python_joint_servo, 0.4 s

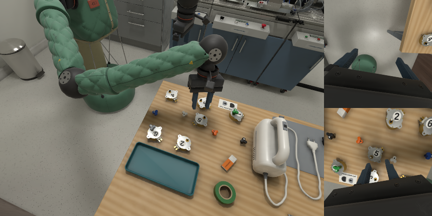R joints 76 36 -54 76 53 -110 82, 974 -357 74, 16 -22 -96, -82 -57 -1, 40. L joints 94 15 -80 90 -87 101 -104, 767 -125 124, 0 0 -100, 0 -100 0, 110. Torso joints 448. Camera 1015 -766 560, -26 53 -81, 86 50 5
right.servo_j([1.320, 0.621, -0.950, 1.329, 0.933, -1.927, 1.427])
right.gripper.move(0.040)
left.servo_j([1.642, 0.255, -1.392, 1.572, -1.511, 1.764, -1.813])
left.gripper.move(0.110)
torso.move(0.448)

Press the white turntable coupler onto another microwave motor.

right.servo_j([1.356, 0.744, -1.086, 1.446, 1.075, -1.888, 1.576])
left.servo_j([1.640, 0.256, -1.393, 1.570, -1.512, 1.763, -1.818])
